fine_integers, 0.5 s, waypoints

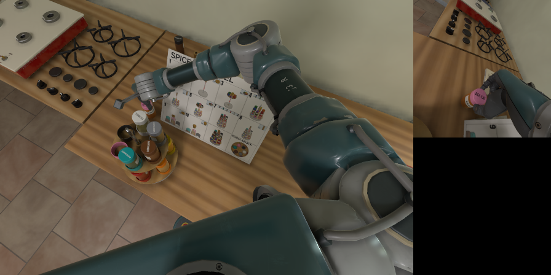R 604 83 89, 0 1 -100, 94 33 1, 23, tips 15 19 125, 15 70 125, 7 43 65, -10 41 58, -21 40 53. Base. Head -17 66. Camera 112 -20 733, 39 -12 -91, -30 -95 0
60444,8271,8852,-18130,-25649,-143,2252,1458,1937,12453,1484,7036,12538,677,4344,6491,-981,4092,5758,-2146,4010,5256,0,0,0,-3018,11490

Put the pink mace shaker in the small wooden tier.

60449,8235,10282,-18130,-25650,-145,791,1602,3924,12043,1697,5206,12078,678,4444,6248,-985,4156,5638,-2165,4167,5090,2,3,-1,-2991,11491
